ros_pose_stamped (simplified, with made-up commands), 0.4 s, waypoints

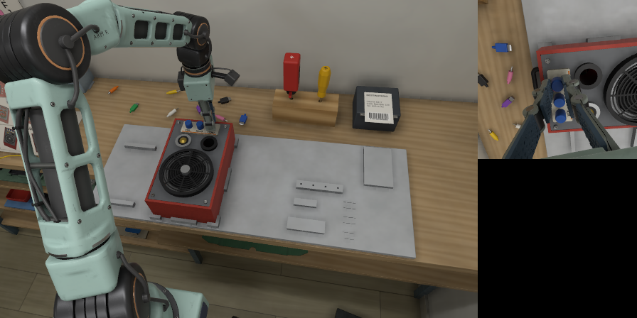R 550 -14 141, 0 0 -100, -99 -16 0, 18. Base. Camera -47 -259 862, 55 17 -82, 17 -98 -9
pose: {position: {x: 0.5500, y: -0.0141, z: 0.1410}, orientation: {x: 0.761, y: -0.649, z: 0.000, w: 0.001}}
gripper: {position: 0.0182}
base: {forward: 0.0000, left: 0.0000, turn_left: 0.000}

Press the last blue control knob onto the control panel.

pose: {position: {x: 0.5498, y: -0.0141, z: 0.1358}, orientation: {x: 0.761, y: -0.649, z: 0.001, w: 0.001}}
gripper: {position: 0.0093}
base: {forward: 0.0001, left: 0.0001, turn_left: 0.000}
